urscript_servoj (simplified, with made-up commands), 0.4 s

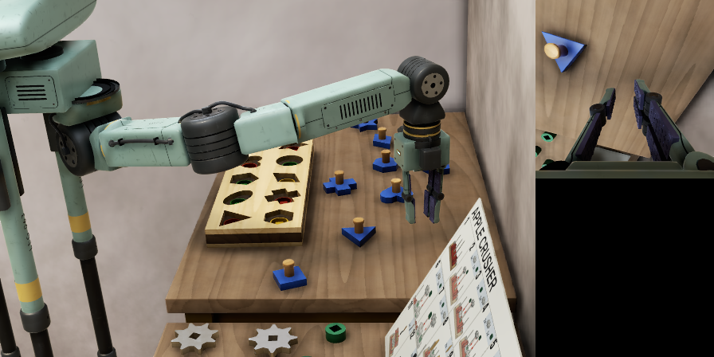R joints 40 103 -88 68 -79 97 -84, 844 -58 65, -1 0 -100, 93 38 -1, 27. Torso joints 590. Base. Camera 830 -1421 751, -17 90 -41, 99 15 -8
servoj([0.7020, 1.7897, -1.5398, 1.1883, -1.3703, 1.6887, -1.4574])
rq_move(198)
set_torso([0.590])
set_base([0.000, 0.000, 0.0000])

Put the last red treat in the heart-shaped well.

servoj([0.5211, 1.7566, -1.5950, 0.8091, -1.4195, 1.6814, -1.5326])
